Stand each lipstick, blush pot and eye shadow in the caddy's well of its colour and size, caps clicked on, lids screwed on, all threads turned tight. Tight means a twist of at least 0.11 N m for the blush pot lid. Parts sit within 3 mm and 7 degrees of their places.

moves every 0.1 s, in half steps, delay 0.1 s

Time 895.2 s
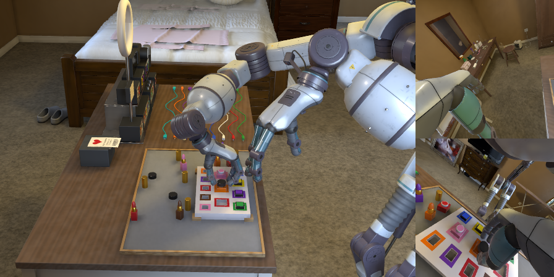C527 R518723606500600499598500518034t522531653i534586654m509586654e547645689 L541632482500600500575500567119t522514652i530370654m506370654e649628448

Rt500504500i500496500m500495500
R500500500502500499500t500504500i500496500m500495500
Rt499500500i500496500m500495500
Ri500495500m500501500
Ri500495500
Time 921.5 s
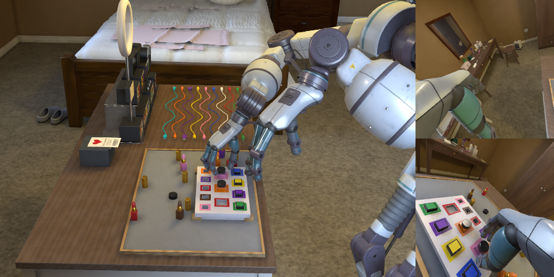C527 R519722627500600502416501446044t521525653i534590654m508590654e585646745 L541631482500600500575500567119t522514652i530370654m506370654e650628448

R498500501497430499500e497458512
R498500501497436499500
R496498502496440497500
R498500501496440497500
R498500501497440499500
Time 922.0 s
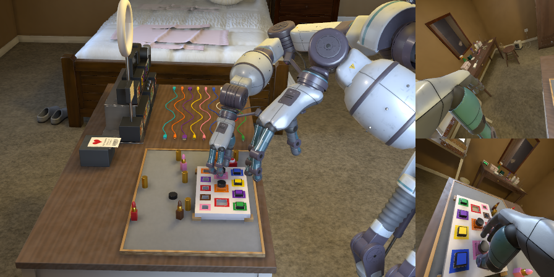C527 R519722627500600501460501408044t521525653i534590654m508590654e584639746 L541631482500600500575500567119t522514652i530370654m506370654e650628448

R498500501499438498500e477504480
R497498499499436498500
R499498498499428498500
R501500497499420498500
R499500498499412498500
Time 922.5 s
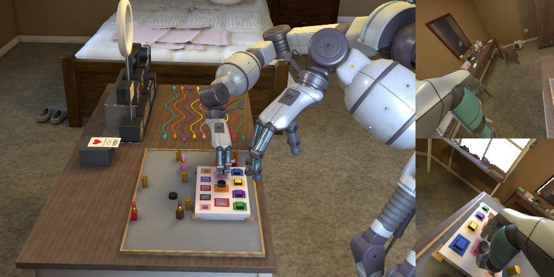C527 R519722627500600500514501401044t521525653i534590654m508590654e579642740 L541631482500600500575500567119t522514652i530370654m506370654e650628448

R497502499501408497500e445526429
R499500498502406499500
R499498498502404499500
R499498498504420498500
R500500500500528500500e515494522
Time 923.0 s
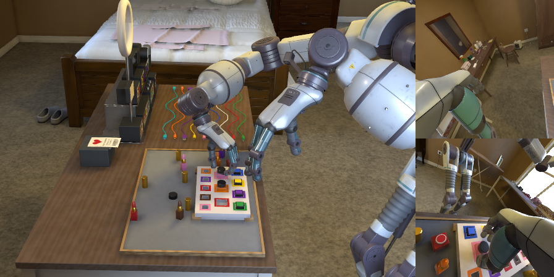C527 R519722627500600499583500444044t521525653i534590654m508590654e566649723 L541631482500600500575500567119t522514652i530370654m506370654e649628448

hold
Rm501500500
hold
hold
R497502493502500499500
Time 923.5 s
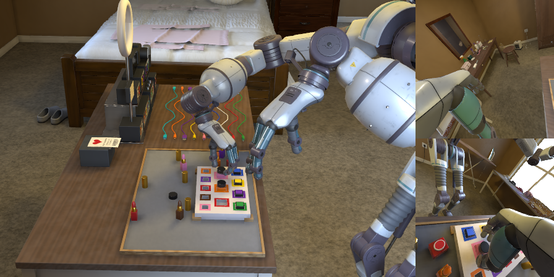C527 R519722628499600499570500429044t521525653i534590654m509590654e568648726 L541631482500600500575500567119t522514652i530370654m506370654e650628448

R497498495504498498500
R499498498504486498500
R500500500502472499500
R500502500500454500500
R499502498500438500500
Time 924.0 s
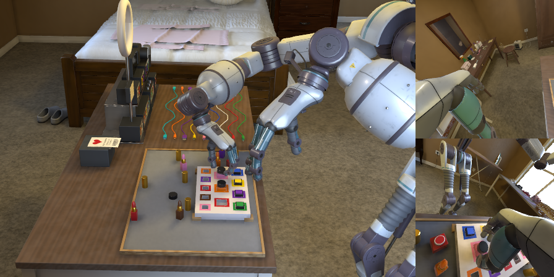C527 R519722627500600501579500439044t521525653i534590654m509590654e565649722 L541631482500600500575500567119t522514652i530370654m506370654e650628448

R497502499502426499500e460502439
R499500498502420499500t500503500i499499500m500498500
R499498498502422499500t500506500i499496500m500495500
R499498498502430499500e473492451
R500502500503444501500t500505500i500496500m500495500e476480463
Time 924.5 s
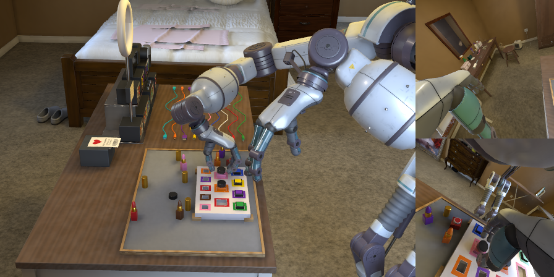C527 R518722626501600499600499502038t521529653i533588654m509587654e557650709 L541631482500600500575500567119t522514652i530370654m506370654e649628448

R500502500503460501500t500505500i500496500m500495500e480472476
R500502500503480501500i500496500m500495500
R500502500502494499500t500504500i500496500m500495500
Rt500504500i500496500m500495500
R500500500500500500500t500505500i500496500m500495500
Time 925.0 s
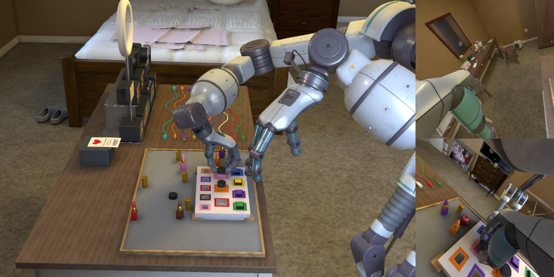C527 R518723626501600501597499526025t521535653i533582654m509580655e553646703 L541631482500600500575500567119t522514652i530370654m506370654e650628448

Rt500501500i500501500m500499500
Rt500506498i500498499m499497498
Rt501513496i499495498m499495497
Rt501517495i499492498m499492497
hold
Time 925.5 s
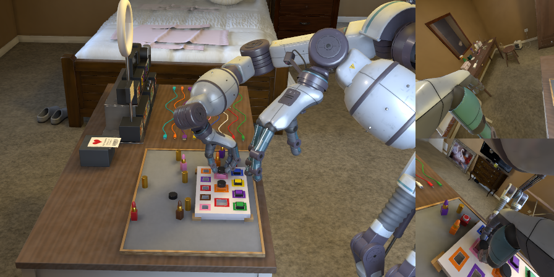C527 R518723626500600501597499526021t522537653i533581654m509578654e553646703 L541631482500600500575500567119t522514652i530370654m506370654e650628448

Rt501512497i499494499m500493498
R500500500500506500500t501510498i499495499m500495498
R500500500500518500500
R501500502500532500500
R501500502500544500500t501510497
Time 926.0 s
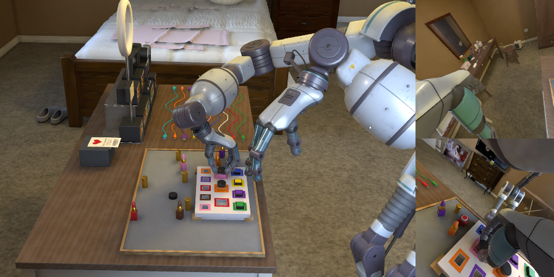C527 R518723627500600501599500513021t521537653i533580654m509578654e554647705 L541631482500600500575500567119t522514652i530370654m506370654e650628448

R500500500500554500500e516498534
R500500500500560500500t501512497m500494498
R500500500498564501500t501514496i499494498
R501500502498564501500t501515496i499493498m500493497
R501500502498564501500e532494554
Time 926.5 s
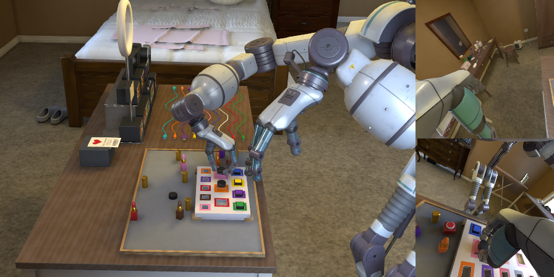C527 R518723627500600502594500466021t521537653i533580654m509578654e558647713 L541631482500600500575500567119t522514652i530370654m506370654e649628448

R501500502498564501500t502515496
R501500502498564501500
R500502500498564501500
R502500499498564501500e537484556
R502500499498564501500
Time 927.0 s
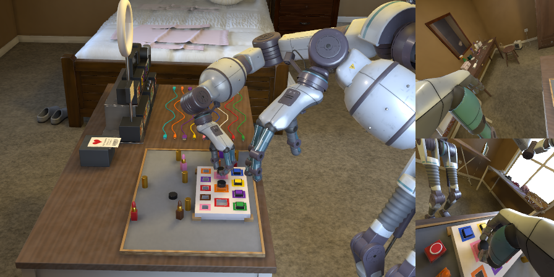C527 R518723627501600502559501419021t521537653i533579654m509578654e567645726 L541631482500600500575500567119t522514652i530370654m506370654e650628448

R502500499496564502500
R502500499496564502500
R502502499498564501500
R502502499498564501500e529472537
R502502499498564501500
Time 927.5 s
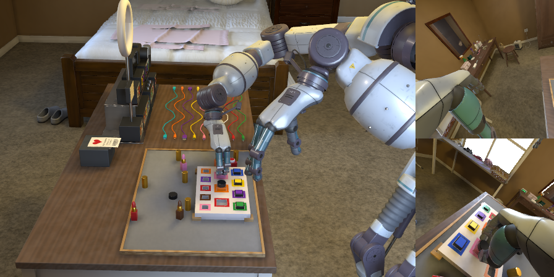C527 R519723627501600502499502400021t521537653i533579654m509578654e577639740 L541631482500600500575500567119t522514652i530370654m506370654e649628448

R502500499499562503500
R501502497499560503500e526498523
R501502497499560503500e528518518
R502502499498562501500e526530512
R502502499501562502500
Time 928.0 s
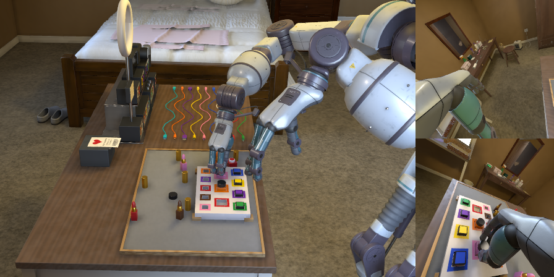C527 R519723627501600501450501413021t520537653i533579654m509578654e583638745 L541631482500600500575500567119t522514652i530370654m506370654e650628448

R501502497501564502500t504515496
R500502496501564502500
R499502498501564502500
R499502498501564502500
R499504498501564502500
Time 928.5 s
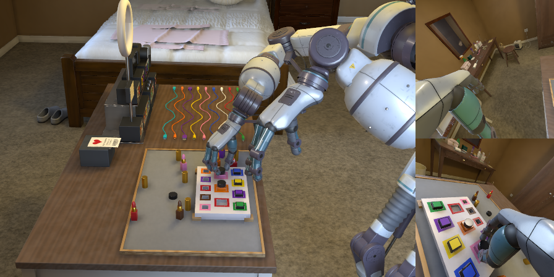C527 R519723627501600500411501455021t522537653i533579654m509578654e585646745 L541631482500600500575500567119t522514652i530370654m506370654e649628448

R499502498503564501500
R499502498503562501500
R499502498503560501500e477548451
R501504497504552500500
R499504498504538500500
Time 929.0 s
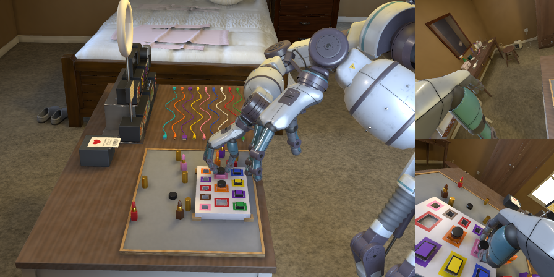C527 R519723626501600499400501510021t522537653i533579654m509577654e581657736 L541631482500600500575500567119t522514652i530370654m506370654e649628448

R499502498503524501500t501509498i500497499m500496499
Rt500501500i500499500m500499500
R499500498502504499500t500499500i500501500m500501500
hold
R500500500502492499500t501500500i500502500m500501500
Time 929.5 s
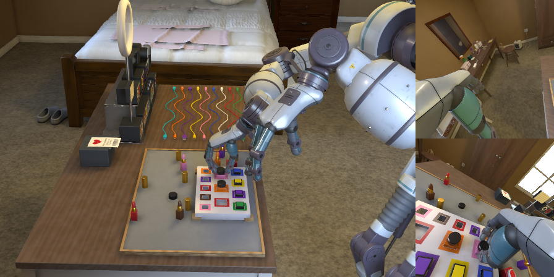C527 R519723626500600500403500525024t521535653i533580654m509578654e579662731 L541631482500600500575500567119t522514652i530370654m506370654e649628448

R500500500502478499500t501500500m500502500
R500500500500458500500t501496500i500505500m500505500
R500500500500436500500t500491499i500508500m500511500e519444551
R501500502500420500500t500489499i500508500m500512500
R499498503497412499500t500493500m500507501
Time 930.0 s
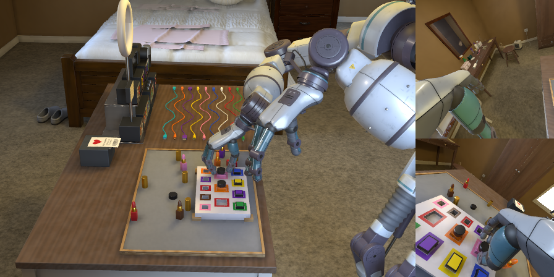C527 R519723626500600502401500488037t521529653i533587654m509586654e581656736 L541631482500600500575500567119t522514652i530370654m506370654e650628448

R501500502496412497500t500498500
R499498503497422499500
R499500503497430499500m500499500
R499500503497434499500
R498500501497438499500e490472502
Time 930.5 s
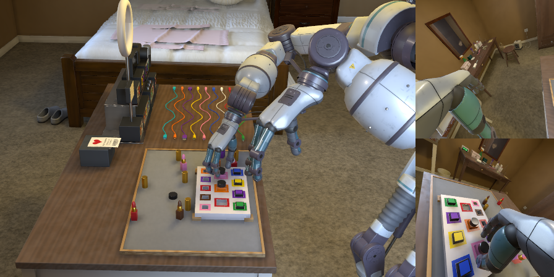C527 R519723626500600502433502426045t521525653i533590654m509591655e585643745 L541631482500600500575500567119t522514652i530370654m506370654e650628448

R498498501497440499500
R498498501498440496500
R498500501498438496500
R500500500499436498500e475508474
R500500500499432498500
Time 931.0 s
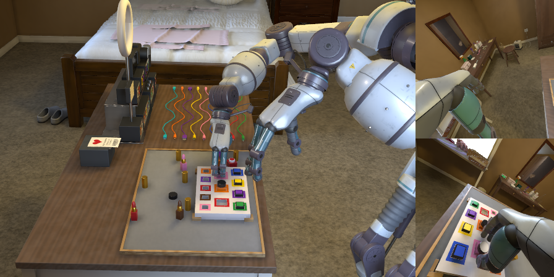C527 R519723627500600501483501401044t521525653i533590654m509590655e581640744 L541631482500600500575500567119t522514652i530370654m506370654e649628448

R499500498499422498500
R499500498501412497500
R499500498501406497500e445528429
R499498498501404497500
R499498498502402499500
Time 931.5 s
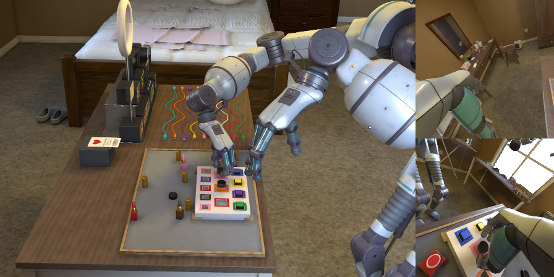C527 R519723627500600500562500422044t521525653i533590654m509590655e569647728 L541631482500600500575500567119t522514652i530370654m506370654e649628448

R499498498502402499500e444514414
R499500498504406498500e447500419
R499498498504412498500m500499500e450490426
R502500499504414498500t500503501i500497501m500495500
R500498500504416498500t500504501i500496501
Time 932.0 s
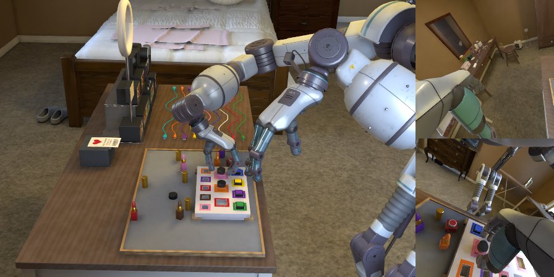C527 R518723627500600499599500485044t521525653i533590654m509590655e558648712 L541632482500600500575500567119t522514652i530370654m506370654e649628448

R499500498504430500500t500504500i500495500m500495500e471478452
R499500498503448501500t500505500i500494500m500495500e473466466
R500498500503468501500t500505500i500493500m500495500
Rm500495500
Rt500505500i500493500m500495500
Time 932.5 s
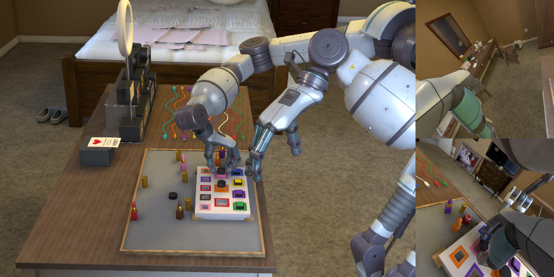C527 R518723627500600501594500534029t522532653i534582655m509582655e552644702 L541632482500600500575500567119t522514652i530370654m506370654e649628448

Rt500505500i500493500m500495500
Rt500505500i500498500m500494500
Rt500502499i500496499m500499499
Rt500509498i499494498m500497498
Rt501513496i499491497m499495497
